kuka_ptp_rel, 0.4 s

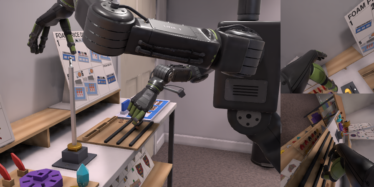R joints 48 47 -70 128 46 -56 -19, 393 -59 31, 45 -2 -89, 4 100 -1, 18, tips 17 24 107, 17 70 107, 6 43 74, -10 40 66, -21 39 59. L joints 101 40 -71 91 71 -92 48, 563 191 324, 0 0 -100, -100 0 0, 96, tips 15 12 123, 21 -106 124, 4 -106 125, -13 -107 122, -28 -104 102. Torso joints 356. Base. Camera 45 958 395, 30 -93 -22, -95 -31 1

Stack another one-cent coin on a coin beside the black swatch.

R: PTP_REL {A1 -0.93, A2 -0.36, A3 -0.56, A4 -0.82, A5 -1.20, A6 0.95, A7 -0.48}
L: PTP_REL {A1 -0.03, A2 0.02, A3 0.00, A4 -0.06, A5 0.00, A6 0.05, A7 -0.06}
